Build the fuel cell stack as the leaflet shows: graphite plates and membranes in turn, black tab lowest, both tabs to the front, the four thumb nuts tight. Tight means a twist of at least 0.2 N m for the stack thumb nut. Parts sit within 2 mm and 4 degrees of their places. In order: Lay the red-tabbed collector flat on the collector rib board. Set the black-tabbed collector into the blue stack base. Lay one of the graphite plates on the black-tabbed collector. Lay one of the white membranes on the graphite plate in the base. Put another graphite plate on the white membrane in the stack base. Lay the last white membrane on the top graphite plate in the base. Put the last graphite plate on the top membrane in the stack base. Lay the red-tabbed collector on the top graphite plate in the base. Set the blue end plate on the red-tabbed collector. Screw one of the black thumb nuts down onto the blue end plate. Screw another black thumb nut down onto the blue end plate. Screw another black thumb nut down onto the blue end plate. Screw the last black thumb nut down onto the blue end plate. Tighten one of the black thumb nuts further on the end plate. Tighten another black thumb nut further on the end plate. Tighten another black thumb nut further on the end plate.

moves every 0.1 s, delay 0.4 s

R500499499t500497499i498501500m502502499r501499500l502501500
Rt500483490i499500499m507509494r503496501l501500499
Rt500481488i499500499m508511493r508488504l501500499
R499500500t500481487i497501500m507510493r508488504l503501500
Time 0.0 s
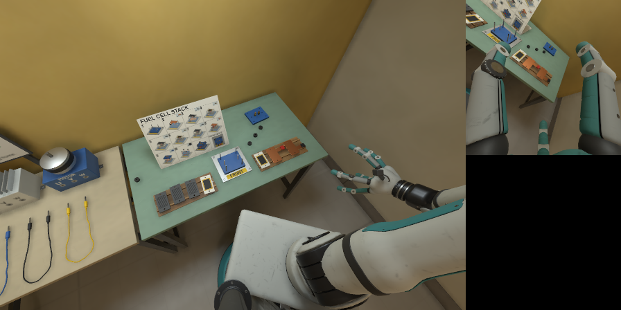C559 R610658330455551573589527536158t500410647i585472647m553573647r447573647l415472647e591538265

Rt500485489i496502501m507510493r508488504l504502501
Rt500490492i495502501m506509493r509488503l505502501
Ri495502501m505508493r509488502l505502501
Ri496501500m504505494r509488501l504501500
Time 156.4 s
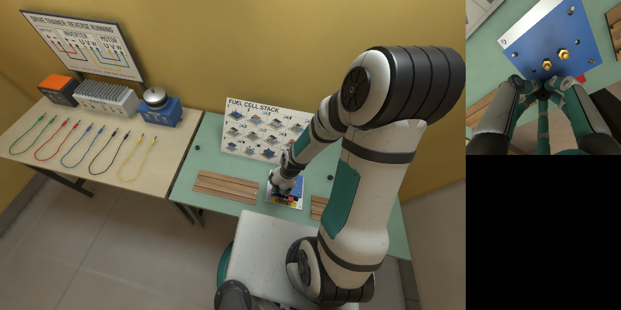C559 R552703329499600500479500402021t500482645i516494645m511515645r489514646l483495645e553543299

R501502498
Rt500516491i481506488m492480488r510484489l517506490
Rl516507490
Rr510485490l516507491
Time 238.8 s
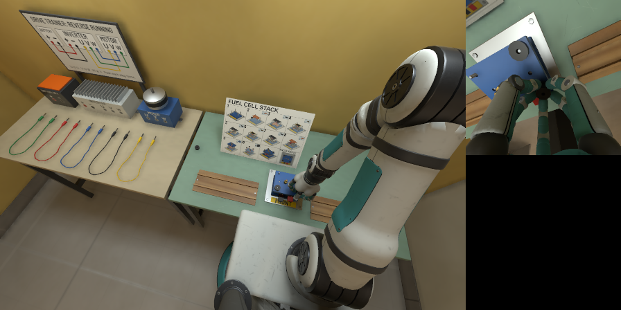C559 R575704323500600500494500400024t500480646i520494647m512516646r488516646l480493647e567543297

R500499499500447501500t500497500l497499500
R501499499500447501500m501502500
R501499499501447500500
R501500499501447500500t500500501
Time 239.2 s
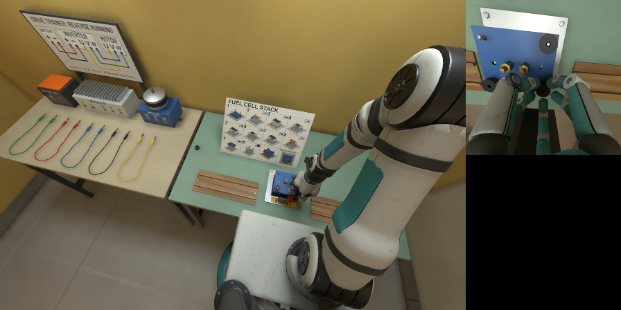C559 R575702323500600500554500416032t500475646i523493646m514519646r486519646l477493646e567542296

R500500499500447500500
R501499499500447500500
R500499499500447500500
R500500499500447500500
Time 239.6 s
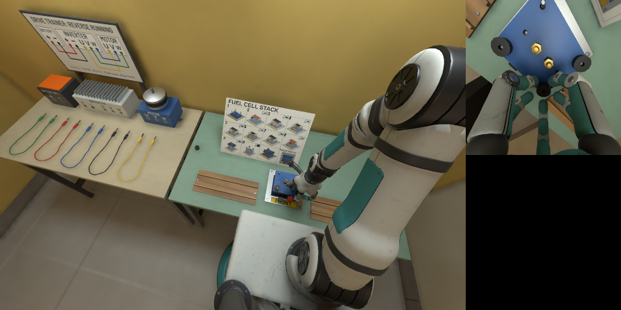C559 R575702323500600500598500480038t500473646i526492647m516522647r484521647l474492646e567542296

R500500499500446500500
R501499499500446500500
R501499499500447500500
R501499499500447500500
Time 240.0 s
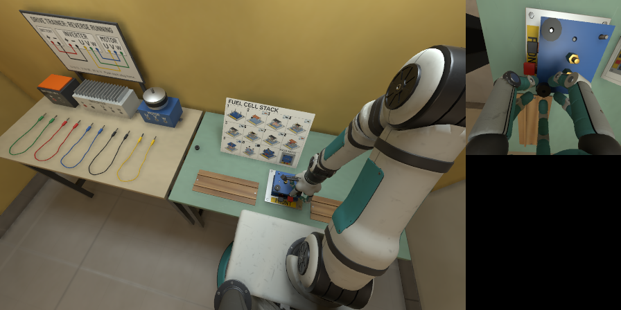C559 R575702323500600500583500555038t500472647i525492647m516522647r484521647l474492646e567542296

R500500499500447500500
R500500499500447500500
R500499499500447500500
R501499499500447500500
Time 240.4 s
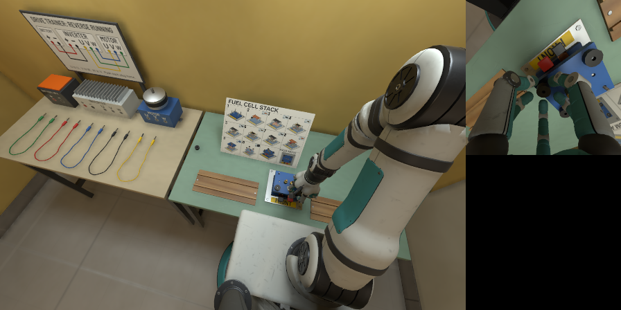C559 R575702323500600500519500598038t500472647i526492647m515522646r484521647l474492646e567542296

R501499498500447500500
R501499498501447500500
R500499499501447500500
R500500499500447500500r500501500
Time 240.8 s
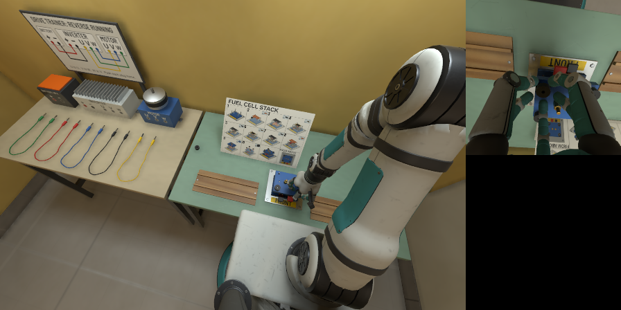C559 R575702323500600500443500582038t500472647i526492647m516522646r484521647l474492646e567542296

R500500499500447500500
R501499499500447500500
R501500499500447500500
R501502499500447500500
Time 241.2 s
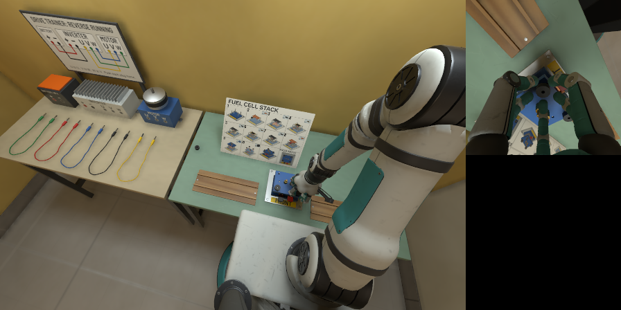C559 R575702323500600500402500518038t500472647i526492647m516522646r484521647l474492646e567542296

R500504499500453500500
R500503498500473500500
R500501499500491500500
hold
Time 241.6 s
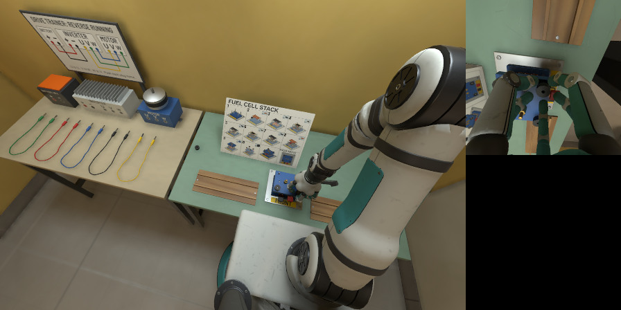C559 R575702323500600500418500443038t500472647i526492647m516522646r484522647l474492646e567542296

hold
R500500499501501500500t500503500i498501500m499498501r502498500l501501501
R500501499t500506500i495502500m498496500r503496500l504501500
R501501498500502500500m497496500r503496500
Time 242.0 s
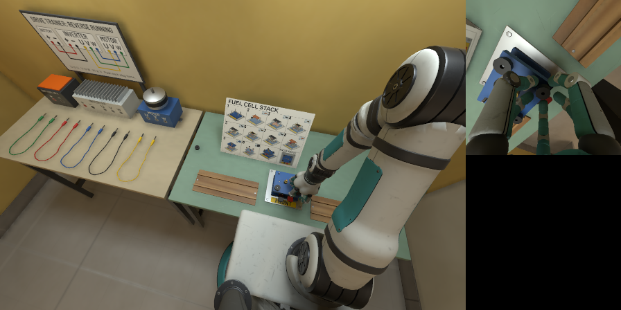C559 R575704323500600500450500413038t500472647i526492647m516522646r484522647l475492646e567543297

Rt500506500i495502500m497495500r503495500l505502500
R500499499500502500500i495501500m497496500r503496500l504502500
R500500499500507500500t500501500i499500500m499499500r501499500l502501500
R500500499500525500500t500504497i495501497m497496497r503496497l504501497
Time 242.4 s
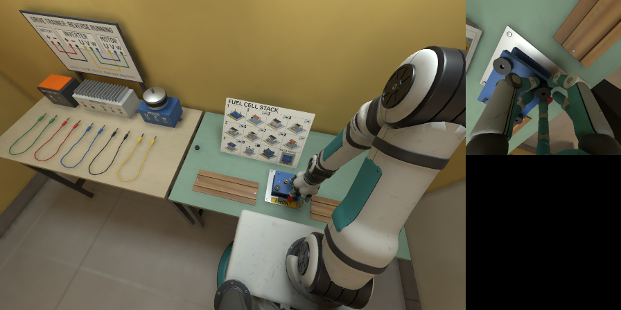C559 R575704323500600500450500414032t500477647i523493647m515520647r486520647l476492647e567543298

R500500499500543500500t500507496i491503495m495493495r505492495l508502496
R501500499500551500500t500507496i491504495m495493495r505491495l508502496
R501499499500553500500t500510495i487506493m493490494r507488493l511503494
R501499499500553500500t500513493i482508489m490486490r510483489l517505490
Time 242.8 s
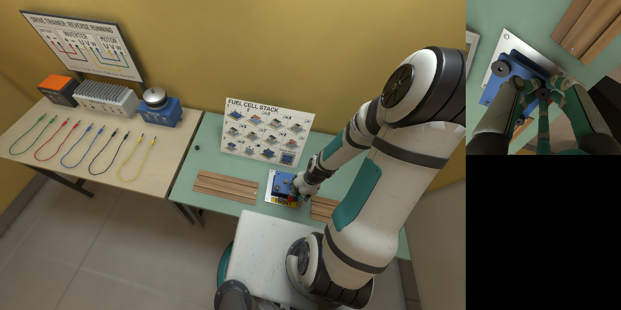C559 R575704323500600500441500419025t500480647i519493647m512516647r489517647l480494647e567543298

R501499499500553500500t500514493r510482488
R500499499500553500500t500513493m490486490
R500499499500553500500t500512493i484508489
R501499499500553500500i484508490m491487491r510483489l515503491
